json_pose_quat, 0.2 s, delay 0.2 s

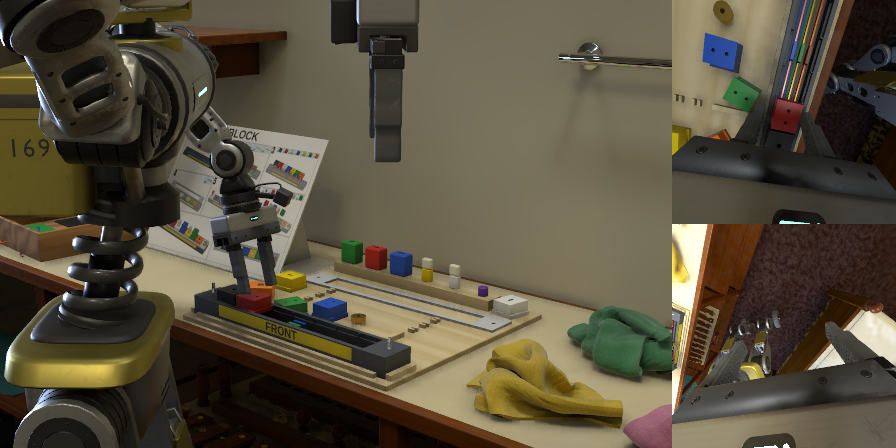R 312 -345 1229, 0 0 -100, 0 -100 0, 110. L 139 397 864, 19 -17 -97, -65 -76 0, 50. Base. Camera 273 -1180 1361, 0 97 -24, 100 0 0
{"right": {"position": [0.312, -0.345, 1.229], "rotation": [0.000, 1.000, -0.001, 0.000], "gripper": 0.110}, "left": {"position": [0.139, 0.397, 0.864], "rotation": [0.046, 0.929, -0.346, 0.121], "gripper": 0.050}, "base": [0.000, 0.000, 0.000]}

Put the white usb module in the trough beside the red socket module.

{"right": {"position": [0.313, -0.345, 1.229]}, "left": {"position": [0.224, 0.408, 0.868], "rotation": [0.031, 0.966, -0.222, 0.127], "gripper": 0.044}}
